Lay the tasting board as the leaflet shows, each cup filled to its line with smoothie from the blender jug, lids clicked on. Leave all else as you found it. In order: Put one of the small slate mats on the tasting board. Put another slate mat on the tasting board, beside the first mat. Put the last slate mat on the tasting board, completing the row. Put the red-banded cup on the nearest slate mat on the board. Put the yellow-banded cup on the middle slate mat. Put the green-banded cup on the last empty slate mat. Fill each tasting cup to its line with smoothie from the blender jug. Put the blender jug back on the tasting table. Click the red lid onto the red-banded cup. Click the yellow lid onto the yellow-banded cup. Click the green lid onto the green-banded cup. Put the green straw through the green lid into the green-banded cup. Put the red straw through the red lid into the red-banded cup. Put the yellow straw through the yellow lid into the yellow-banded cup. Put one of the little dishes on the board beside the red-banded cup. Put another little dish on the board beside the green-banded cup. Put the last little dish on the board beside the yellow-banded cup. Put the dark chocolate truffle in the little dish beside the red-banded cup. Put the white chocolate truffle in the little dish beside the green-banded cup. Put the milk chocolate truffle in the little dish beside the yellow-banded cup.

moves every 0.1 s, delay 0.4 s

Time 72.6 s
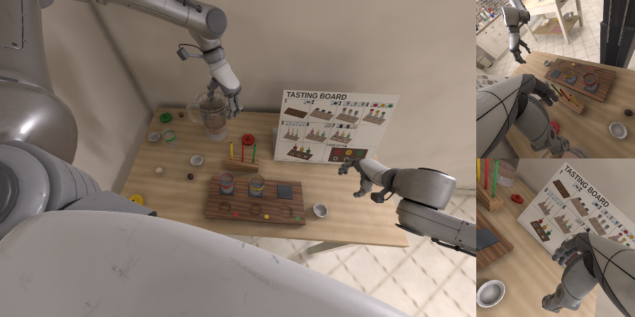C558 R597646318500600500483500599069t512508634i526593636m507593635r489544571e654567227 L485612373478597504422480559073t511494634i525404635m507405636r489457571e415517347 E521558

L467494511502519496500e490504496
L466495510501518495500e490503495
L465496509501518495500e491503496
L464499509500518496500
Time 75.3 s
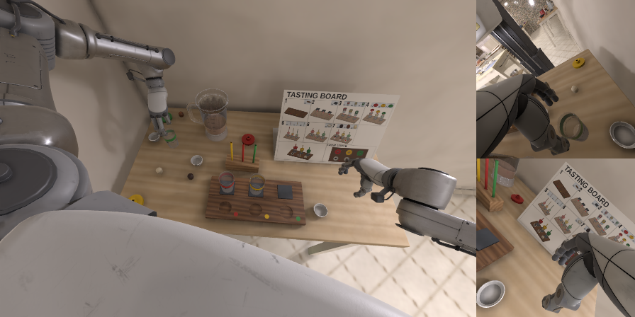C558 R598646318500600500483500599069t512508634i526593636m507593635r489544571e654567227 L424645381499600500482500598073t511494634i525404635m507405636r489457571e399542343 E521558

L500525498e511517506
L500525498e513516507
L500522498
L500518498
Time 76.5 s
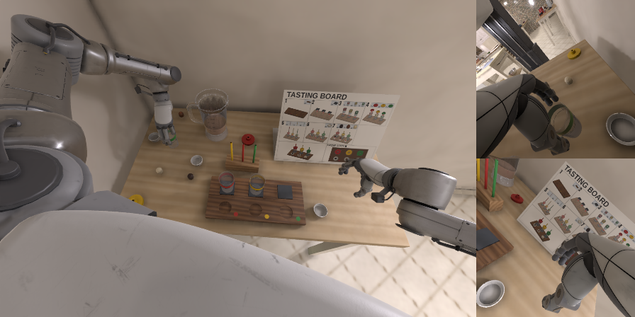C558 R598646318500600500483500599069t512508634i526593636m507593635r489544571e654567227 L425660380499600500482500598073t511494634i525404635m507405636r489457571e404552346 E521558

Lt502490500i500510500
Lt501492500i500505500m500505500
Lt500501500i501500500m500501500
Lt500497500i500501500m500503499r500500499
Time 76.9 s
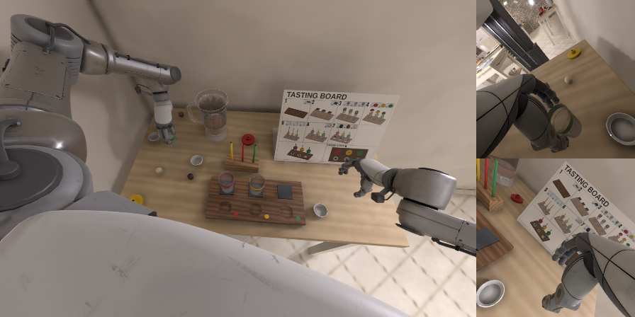C558 R598646318500600499483500599069t512508634i526593636m507593635r489544571e654567227 L425660380499600500482500598060t512488634i525412635m507412636r489457571e404552346 E521558

Lt500492499i500504500m499505499r500500497
Lt501489498i499505499m499505498
L500497499t500490498r500500497
L501487499t501488498i500507499m500508498r500500497
L503475498t500488499m500508499r500500497
L511465493t500488499r500500497
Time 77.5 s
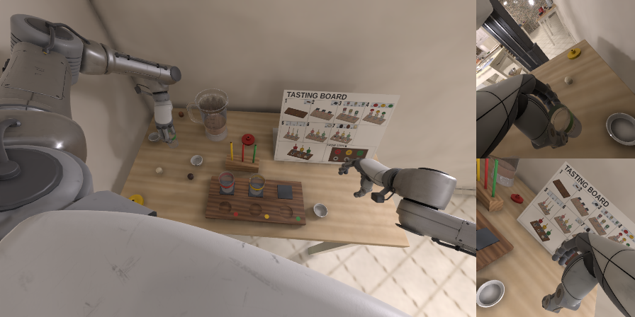C558 R598646318500600499483500599069t512508634i526593636m507593635r489544571e654567227 L425660380499600500482500598050t513483634i526418636m507417635r489457570e404552346 E521558

Re500501501 L521460488t500488499m500507499r500499497e493472496
L530463479t500487499i499505500r500499497e495473496
L535469470t500487498e496476496
L538477465t500487498i499505499r500499498e497481496
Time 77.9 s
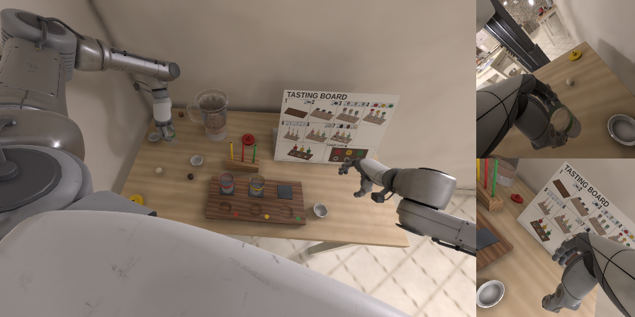C558 R598646318500600499483500599069t512508634i526593636m507593635r489544571e654567227 L425655380499600500482500598048t513483634i526419635m507418635r489456566e402548345 E521558

L538481463t500487498e499487498
L538484462t500488498r500499499e502490500
L538486461t500488498r500499499e505491502
L539486460t500488498e508492504
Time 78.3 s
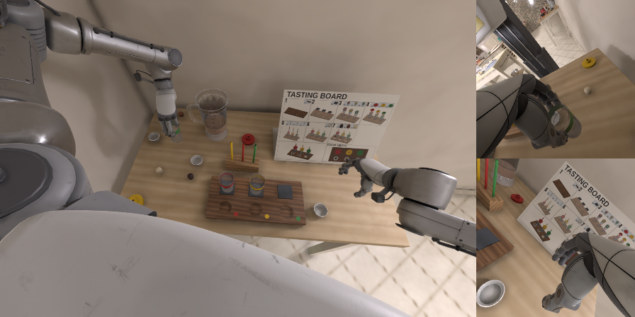C558 R598646318500600499483500599069t512508634i526593636m507593635r489544571e654567227 L437640373499600501482499598048t513483634i526419636m507418636r489456562e398536342 E521558

L539487461t500487498e509495505
L539487462500496499500t500487498e511496506
L540487462500492499500t500488498e512494506
L541487463499490499500t500488499e516494508
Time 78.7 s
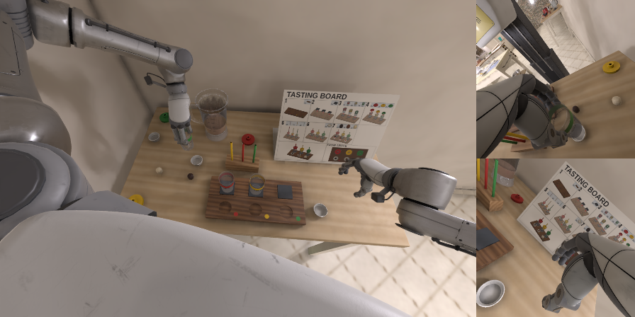C558 R598646318500600499483500599069t512508634i526593636m507593635r489544571e654567227 L453633357499600501482499598048t513483634i526419635m507418636r489454560e398530341 E521558

L543488465499489499500t500488499
L545489468499488499500t500487498
L547490470499487499500t500487498e525497512
L548491472500487498500t500487498e531495513
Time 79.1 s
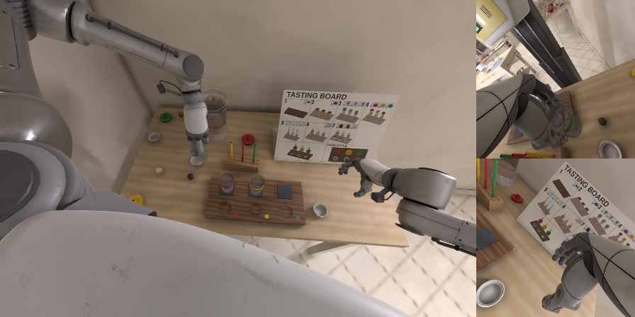C558 R598646318500600499483500599069t512508634i526593636m507593635r489544571e654567227 L469628342499600501477499597048t513483634i526419635m507418636r489454560e401527343 E521558

L549491474500487498500t500488498e535495513
L551492476500487499500t500488498e540495513
L552494479500487499500t500488498e546494512
L552498482500487498500t499487499e549493510
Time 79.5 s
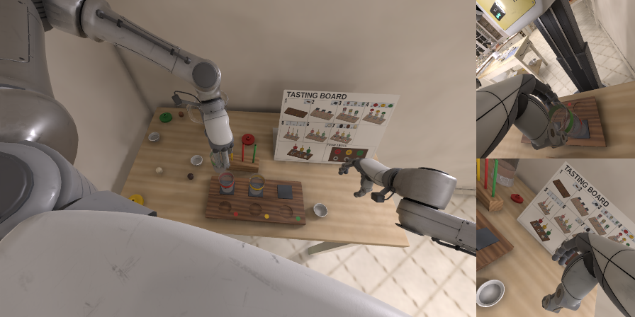C558 R598646318500600499483500599069t512508634i526593636m507593635r489544571e654567228 L488623329498600500461499592048t513483634i526419635m507418636r489454560e410525348 E521558

L553503484500486498500t499487499e554494508
L552511489500486498500t499487498e556499506
L550520493500487498500t499487498e556507504
L543530499500488498500t499488498e542526505
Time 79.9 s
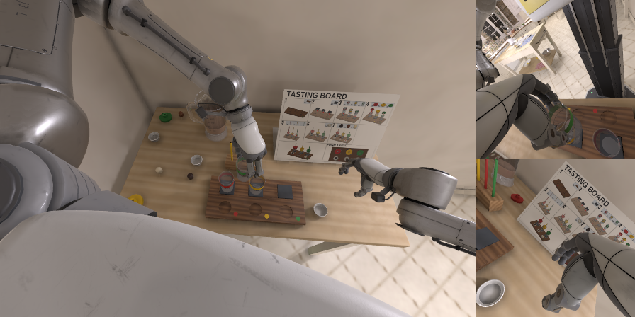C558 R598646318500600499483500599069t512508634i526593636m507593635r489544571e654567228 L510620319498600501445498583048t513483634i526419635m507418636r489454560e427521353 E521558

L537537504500488498500t499488498e524548507
L528540509500489498500t499488498
L521541512501490498500t499487498
L515535511501492498500t499487498
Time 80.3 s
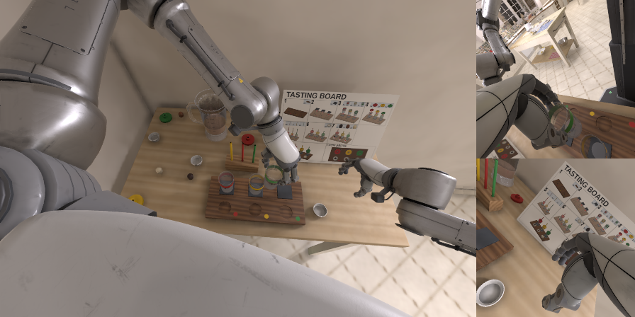C558 R597646318500600500483500599069t512508634i526593636m507593635r489544571e654567228 L531625315498600500429499571048t513483634i526419635m507418636r489454560e451520356 E521558

L510526508501495498500t499487498
L505515504501497499500t499488498
Lt499488498
Lt499488498
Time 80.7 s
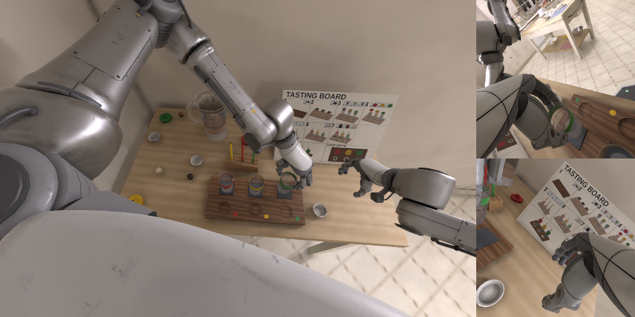C558 R597647318500600499483500599069t512508634i526593636m507593635r489544571e654567227 L544641318498600499419499559048t513483634i526419635m507418636r489454560e458540358 E521558

Lt499487499
Lt499487499
Lt499487498
Lt499487498
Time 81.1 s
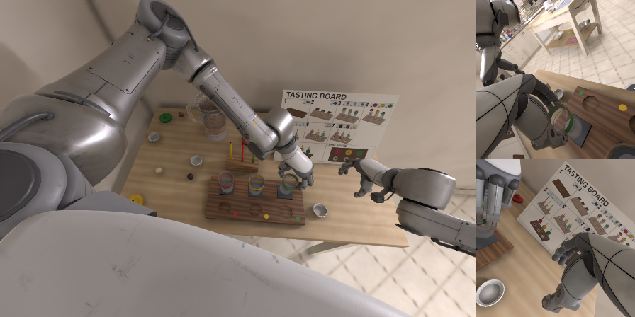C558 R597647318499600500483500599069t512508634i526593636m507593635r489544571e654567227 L548648321499600500416499555048t513483634i526419635m507418636r489454560e458549358 E521558

L498500499t499488498
Lt499488498
Lt498488498
L498499499t498487498
Lt498487498
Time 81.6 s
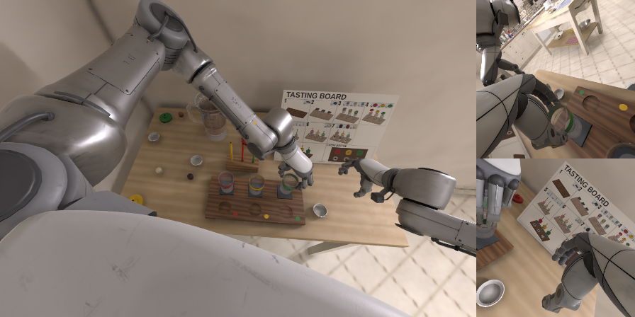C558 R597647318499600500483500599069t512508634i526593636m507593635r489544571e654567227 L548648321499600500416499555048t513483634i526419635m507418636r489454560e458550358 E521558

L498502499t498487498
L498509499t498487498
L499513499t498487498
L499513499t498488498
L499510498t498488498
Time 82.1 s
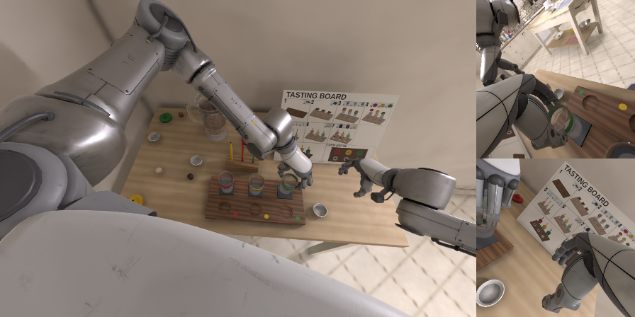C558 R597647318499600500483500599069t512508634i526593636m507593635r489544571e654567227 L547649321499600500416499555048t513483634i526419635m507418636r489454560e457550358 E521558

Lt498487498
L498501499t498487499m501506499
Lt498487499
Lt498487499
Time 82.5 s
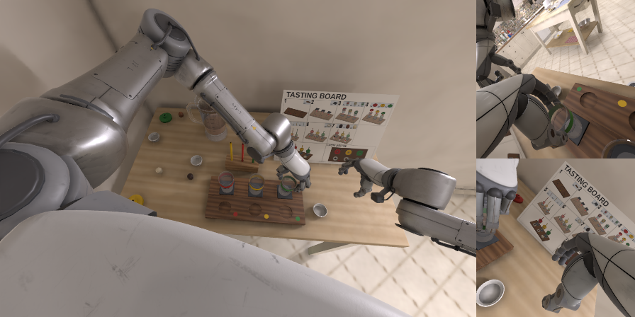C558 R597647318499600500483500599069t512508634i526593636m507593635r489544571e654567227 L547654321499600500416499555048t513483634i526419635m507418635r489454560e458554357 E521558

L499499499t498487499
Lt498487498
Lt498487498
Lt498487498
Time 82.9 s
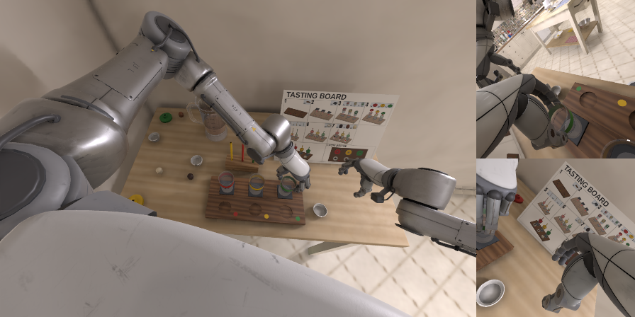C558 R597647318499600500483500599069t512508634i526593636m507593635r489544571e654567228 L547654321499600500416499555048t513484634i526420635m508418635r489454560e458555357 E521558

Lt498487498
Lt498487498
Lt498487498
Lt498488498
Lt499491499i499503500m500504499
Lt500497500i500501500m500501500
Lt500501500i500499500m500499500
hold
Li500499500m500499500
Lt500501500i500499500m500499500
Lt499503500i500497500m500497500
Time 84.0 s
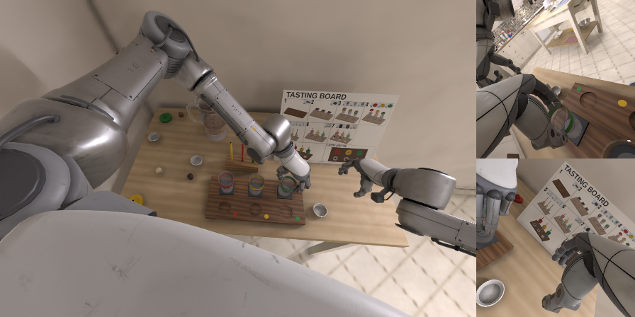C558 R597647318499600500483500599069t512508634i526593636m507593635r489544571e654567227 L547654321499600500416499555050t513484634i526419635m508418636r489454560e458555357 E521558

Lt499507500i500492500m500492500r500501504
Lt499507500i500490500m499491500r500501506
Lt499504500r500501506
Lt500501500r500501506
Lr500501505
R498497499 L498497499
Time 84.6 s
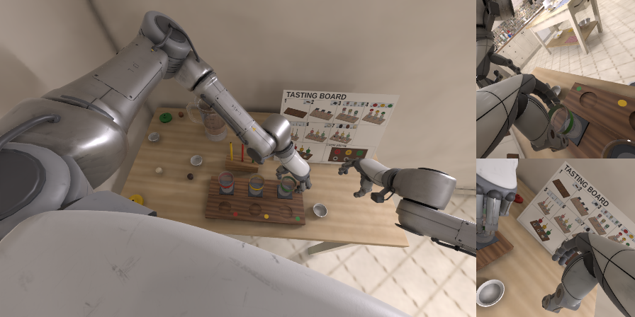C558 R597647318499600500483500599069t512508634i526593636m507593635r489544571e654567227 L547654321499600500416499555063t512490634i526412635m508411636r489455562e458555357 E521558

R499492499 L498490499r500501502
R499487499 L499482499
R498484499 L499473499
R498486499 L498469499
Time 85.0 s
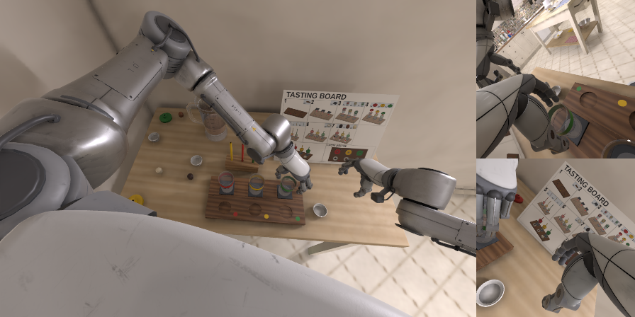C558 R597647318499600500483500599069t512508634i526593636m507593635r489544571e654567227 L547654321499600500416499555069t512492634i526407635m507407636r489456570e458555357 E521558

R499491499 L498472499
L499479498
L499489499
L499496499
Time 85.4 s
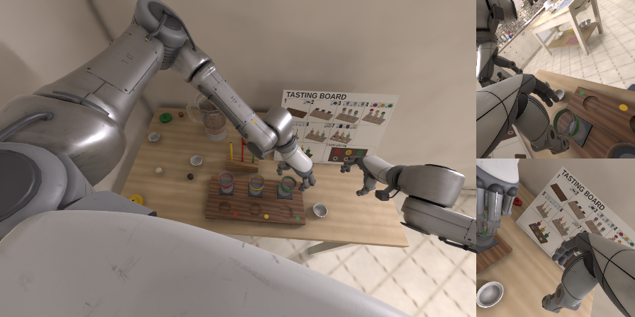C558 R597641318499600500483500599069t512508634i526593636m507593635r489544571e654564227 L547645321500600500416499555069t512492634i526407635m507407636r489457571e457549358 E521558

hold
hold
hold
hold
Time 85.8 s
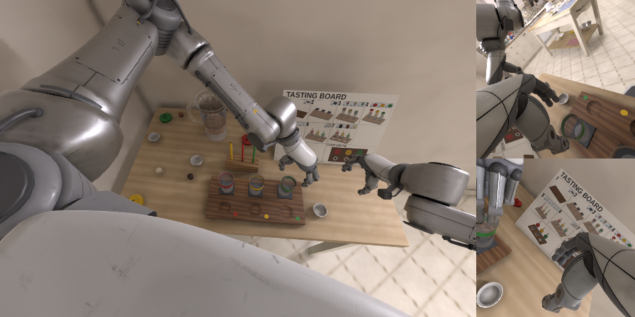C558 R597640318499600500483500599069t512508634i526593636m507593635r489544571e655563227 L548638321499600500416499555069t512492634i526407635m507407636r489457571e457541358 E521558

R498499500 L498499498
hold
R498499500
hold
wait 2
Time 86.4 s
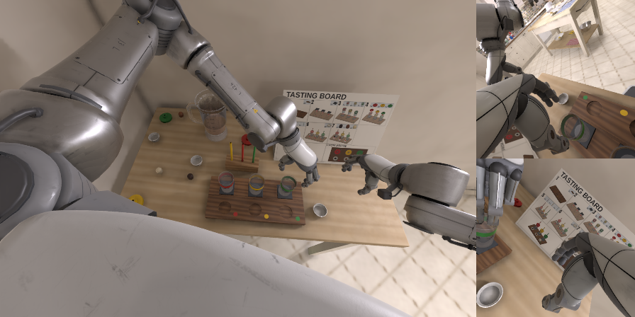C558 R597640318499600500483500599069t512508634i526593636m507593635r489544571e655563227 L547638321499600500416499555069t512492634i526407635m507407636r489457571e457541358 E521558

B496503505
B487509519
B475517537
B464523552
B457527560
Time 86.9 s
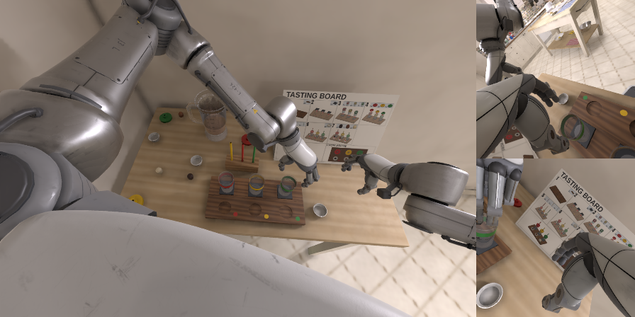C558 R597640318499600500483500599069t512508634i526593636m507593635r489544571e654563227 L547638321499600500416499555069t512492634i526407635m507407636r489457571e457541358 E521558

B456528562
B460527558
B468521546
B480513530
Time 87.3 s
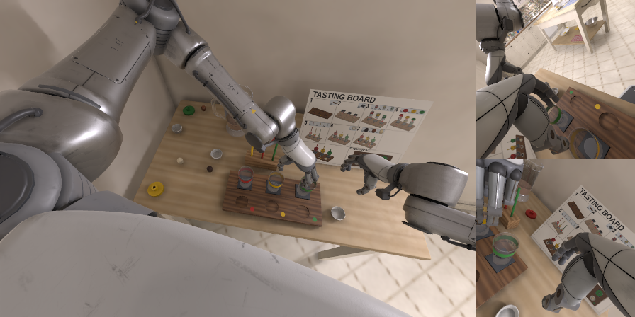C558 R596640318499600499483500599069t512508634i526593636m507593635r489544571e655563224 L546638320499600500416499555069t512492634i526407635m507407636r489457571e459541359 E521558

hold
hold
hold
hold
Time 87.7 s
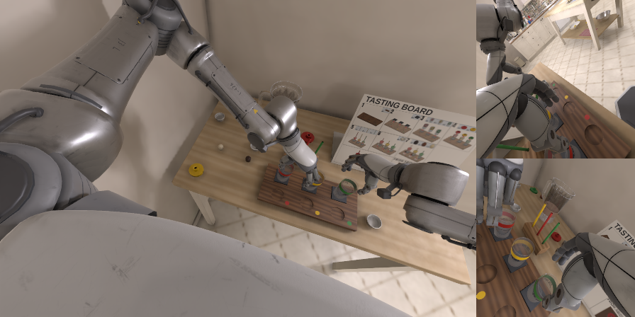C558 R598640319500600499483501599069t512508634i526593636m507593635r489544571e658563227 L549638321500600500416500555069t512492634i526407635m507407636r489457571e462541360 E521558

hold
hold
hold
R500500500
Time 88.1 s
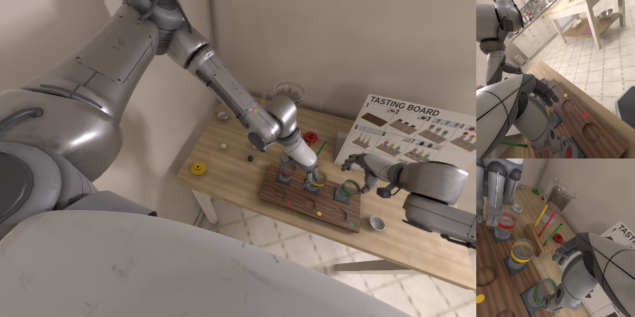C558 R597641319499600499483501599069t512508634i526593636m507593635r489544571e653563227 L547639321499600500416499555069t512492634i526407635m507407636r489457571e456541358 E521558

hold
hold
hold
Rt500497500i500505499m500502500
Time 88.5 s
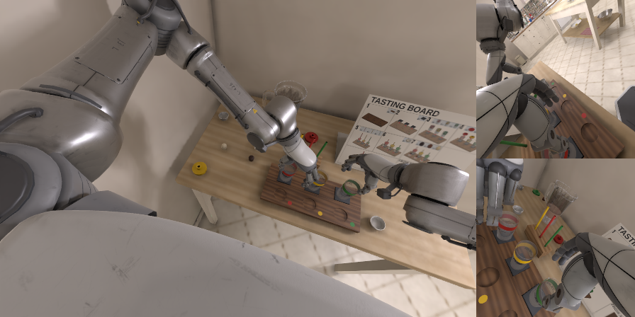C558 R597640319500600500483500599069t512508634i526593636m507593635r489544571e655563228 L548638321500600500416499555069t512492634i526407635m507407636r489457571e457541359 E521558

Rt498484499i500520495m500513498r500500509
Rt496469493i499534487m500526493r498516535
Rt495461484i499539480m499539483r497559548
Rt497471483i499525484m499534481r499592526
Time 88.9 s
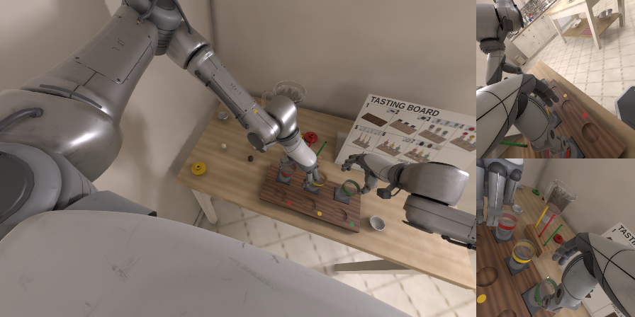C558 R597640318499600500483500599069t512508634i526594636m507593635r489544571e654563227 L547638321499600500416499555069t512492634i526407635m507407636r489457571e457541358 E521558

Rt499485488i499514489r502573501
Rm500509493r502535489
Rt500498498m500503497r501514491
Rt500500499i500499501m500499501r500504499
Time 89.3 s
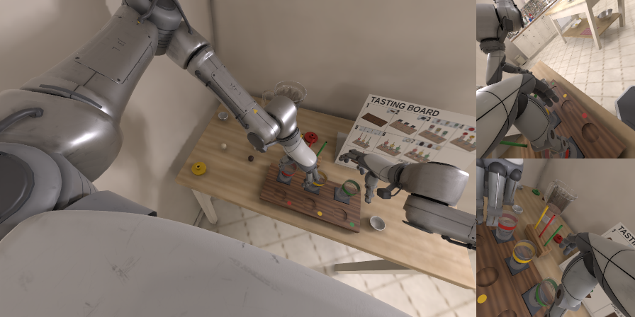C558 R597640318499600500483500599104t506469623i525634619m507629623r487582620e655563227 L547638321499600500416499555069t512492634i526407635m507407636r489457571e457541358 E521558

R499497508500501502500t500503501i500495504m500495505r500498504
R500495520499502505500t501507504i500492507m500491508r500496504
R501493534499504509500t501506504i500496505m500495505r500495505
R502490545499505512500t500504506i500497504m500495505r500495504
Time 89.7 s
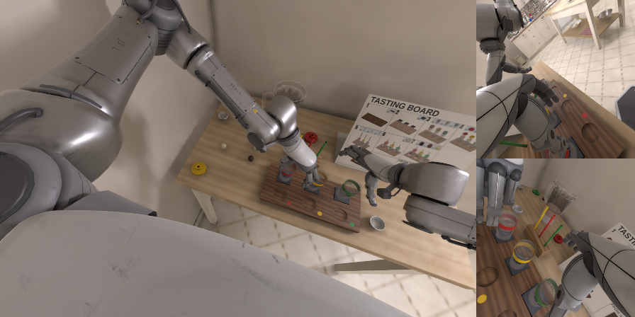C558 R597640318500600500483500599104t506461615i524642612m506643612r489640610e655563227 L547638321499600500416499555069t512492634i526407635m507407636r489457571e457541358 E521558

R502488551499506515500t500502504i500498502m500499501r500496504
R502488553499507516500t500506503i500496502m500497501
R500488552500507517500t500501500i500497502m500498501e491497538
R498488550501508517500t499503502i500497502e490496537
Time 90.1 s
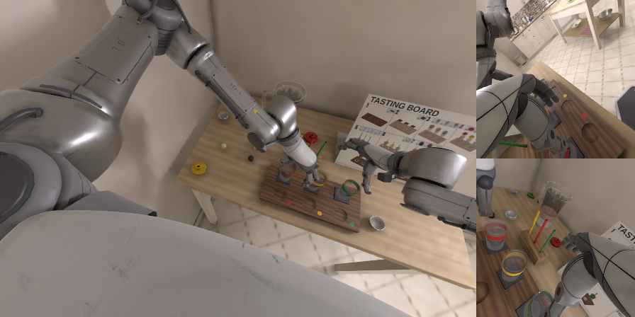C558 R597639329490599498487501599104t506468620i524636618m506635620r489636616e654563233 L547638321499600500416499555069t512492634i526407635m507407636r489457571e457541358 E521558

R495488548501508517500t499507504i500496502m500498501e488501536
R492490547501508517500t500497498i501500500m500501500r500500499
R488490546502508517500t499495498m500501500r500500499
R484490544502508517500i500502500r500499500
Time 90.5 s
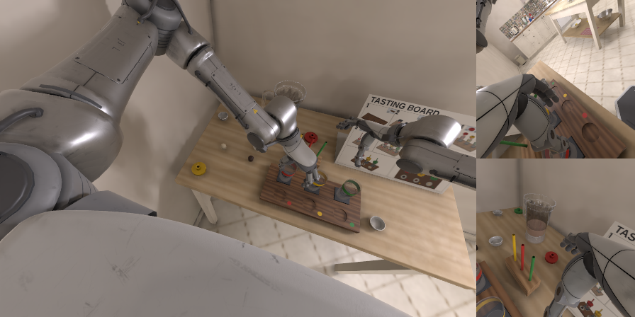C558 R597634351466594498496501600104t507472624i524632621m506632622r489633619e651561247 L547638321499600500416499555069t512492634i526407635m507407636r489457571e457541358 E521558

R480491542503507517500r500500501
R477491541503507517500t500497498
R474492539503508517500
R470494538504508517500
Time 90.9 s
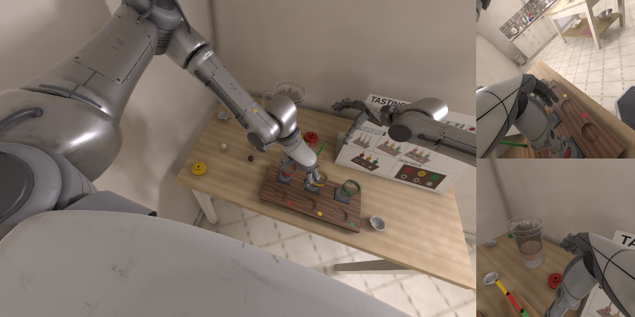C558 R592629372443582503507501600104t506471624i525631622m506632622r489632618e646562261 L547638320499600500416499555069t512492634i526407635m507407636r489457571e457541358 E521558

R467499538504508516500
R466506538504508516500
R469517534505508515500
R476530526505507514500
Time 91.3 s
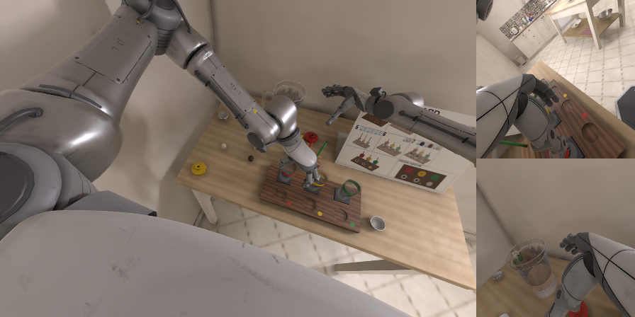C558 R582625390424564513517501599104t506470624i525632622m506632622r489632619e637569273 L547638320499600500416499555069t512492634i526407635m507407636r489457571e457541358 E521558

R485534515504506511500
R492533505502505508500
R497521499501503504500
hold
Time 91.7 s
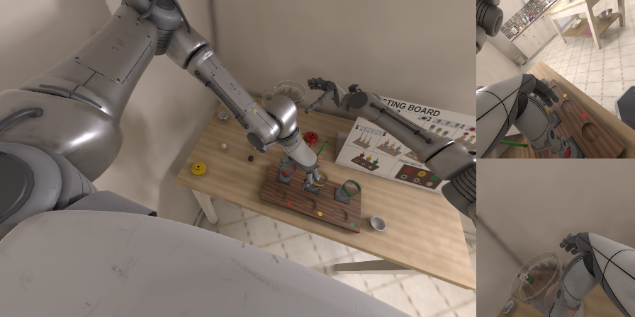C558 R569628406414544524527500596104t506470624i525632622m506632622r489632619e623583283 L547638320499600500416499555069t512492634i526407635m507407636r489457571e457541358 E521558

R500501498501501500500
hold
R499499498500500500500
hold
